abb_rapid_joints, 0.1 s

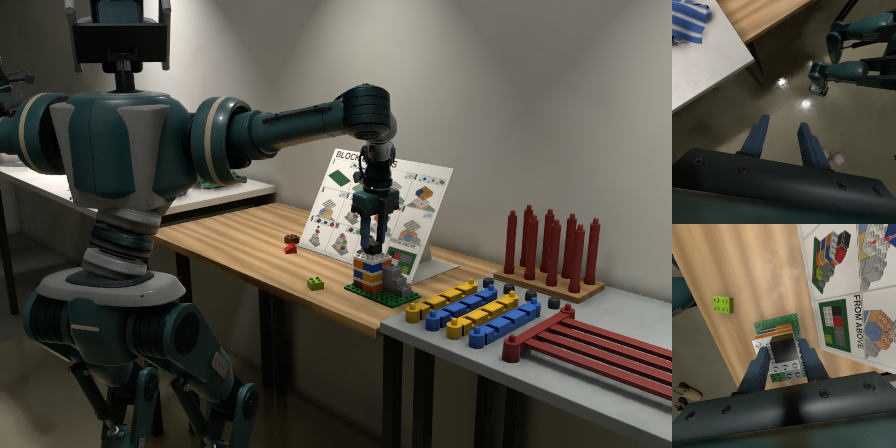R joints 46 112 -68 121 -82 62 132, 265 -472 115, 4 8 -100, 84 -54 -1, 41. L joints 98 102 -69 98 114 -113 -70, 285 501 322, 9 -33 -94, -97 -24 -1, 40. Torso joints 337. Base. Camera -1185 -809 584, 92 27 -28, 28 -96 -1
T_ROB_R: MoveAbsJ [45.6,111.9,-67.6,121.0,-82.3,62.3,132.4], vmax, fine, tool0;
T_ROB_R: g_MoveTo 40.7;
T_ROB_L: MoveAbsJ [98.2,101.7,-69.4,98.4,114.0,-112.8,-69.6], vmax, fine, tool0;
T_ROB_L: g_MoveTo 40.4;
Set_torso [337.3];
Set_base [0.0,0.0,0.0];

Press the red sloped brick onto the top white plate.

T_ROB_R: MoveAbsJ [45.8,111.7,-66.6,121.5,-82.1,63.4,132.8], vmax, fine, tool0;
Set_base [-0.1,0.0,0.0];
